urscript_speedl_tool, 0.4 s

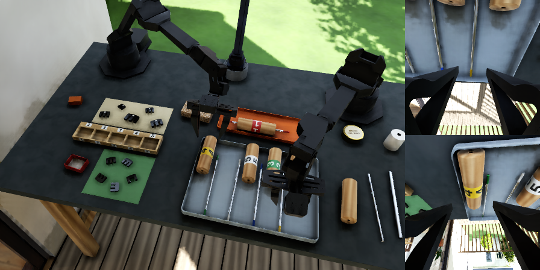R 22 739 613, -13 85 -51, 97 1 -23, 61. L 227 756 391, -1 99 -13, 98 -2 -20, 42. Camera 833, 0 77 64, 100 -1 0

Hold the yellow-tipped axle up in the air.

speedl(in_tool([0.009, 0.001, 0.077, -0.02, -0.02, 0.01]), a=5) # right
rq_move(47) # right
speedl(in_tool([-0.025, -0.003, 0.071, 0.04, 0.00, 0.04]), a=5) # left
rq_move(140) # left
